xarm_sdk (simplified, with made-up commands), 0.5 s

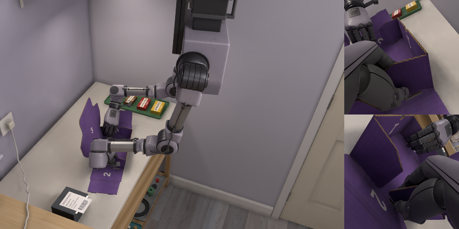R 422 -97 25, 26 14 -95, -16 98 11, 0, tips 14 44 122, 21 56 126, 5 54 125, -11 53 122, -29 53 110. L 361 125 25, -17 -17 -97, -1 99 -17, 0, tips 14 -43 122, 21 -53 125, 5 -56 127, -11 -45 120, -28 -48 109. Base. Camera 112 1337 1380, -1 -77 -64, -100 -5 7
right.set_servo_cartesian([421.9, -96.8, 25.1, 173.6, 16.2, -172.8])
right.set_gripper_position(0)
right.move_thumb(14.4, 43.8, 122.3)
right.move_index(21.2, 55.6, 126.1)
right.move_middle(5.0, 54.5, 125.2)
right.move_ring(-11.3, 53.5, 121.8)
right.move_little(-29.2, 52.6, 110.0)
left.set_servo_cartesian([361.1, 124.5, 24.6, -169.9, -9.7, 178.6])
left.set_gripper_position(0)
left.move_thumb(14.1, -42.9, 121.7)
left.move_index(20.9, -52.7, 124.9)
left.move_middle(5.0, -55.7, 127.1)
left.move_ring(-10.6, -44.8, 120.4)
left.move_little(-28.3, -48.4, 109.5)
base.move(0.0, 0.0, 0.0)

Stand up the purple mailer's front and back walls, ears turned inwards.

right.set_servo_cartesian([422.0, -105.7, 17.5, 173.7, 15.2, -171.1])
right.move_thumb(19.5, 73.3, 106.4)
right.move_index(19.0, 34.1, 116.1)
right.move_middle(5.0, 43.7, 120.8)
right.move_ring(-11.2, 48.0, 119.6)
right.move_little(-29.3, 48.1, 108.7)
left.set_servo_cartesian([342.4, 116.4, 17.4, -170.1, -9.7, 180.5])
left.move_thumb(20.7, -64.1, 111.7)
left.move_index(19.0, -32.7, 115.1)
left.move_middle(5.0, -32.7, 112.1)
left.move_ring(-10.6, -47.9, 121.8)
left.move_little(-28.2, -48.4, 109.5)
